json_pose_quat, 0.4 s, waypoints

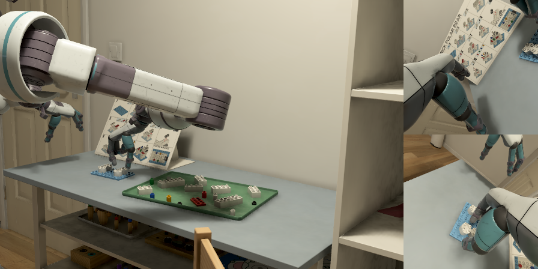R 636 -134 61, 0 0 -100, 18 98 0, 26, tips 22 26 153, 22 91 155, 9 55 83. L 680 148 142, 40 26 -88, -84 48 -24, 119, tips 22 14 152, 30 -130 154, 6 -130 154. Camera -1048 -1081 567, 92 34 -20, 35 -94 3
{"right": {"position": [0.636, -0.134, 0.061], "rotation": [0.000, 0.089, 0.996, 0.002], "gripper": 0.026, "thumb": [0.022, 0.026, 0.153], "index": [0.022, 0.091, 0.155], "middle": [0.009, 0.055, 0.083]}, "left": {"position": [0.680, 0.148, 0.142], "rotation": [0.248, -0.508, 0.825, 0.007], "gripper": 0.119, "thumb": [0.022, 0.014, 0.152], "index": [0.030, -0.130, 0.154], "middle": [0.006, -0.130, 0.154]}}

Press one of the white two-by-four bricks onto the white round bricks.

{"right": {"position": [0.640, -0.274, 0.097], "rotation": [-0.001, -0.013, 1.000, 0.001], "thumb": [0.021, 0.025, 0.153], "index": [0.022, 0.090, 0.155], "middle": [0.008, 0.055, 0.091]}, "left": {"position": [0.679, 0.148, 0.142]}}
